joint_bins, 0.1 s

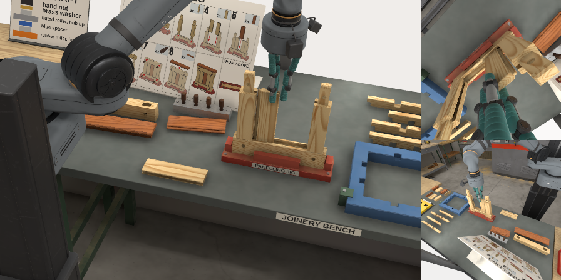R joints 82 -42 49 75 -18 66 121, 424 -448 1012, -1 0 -100, -1 100 0, 16. Torso joints 870. Base. Camera -832 -588 1914, 75 18 -64, 25 -97 3

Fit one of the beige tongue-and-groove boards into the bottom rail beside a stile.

128 127 127 130 128 127 129 0 128 128 128 128
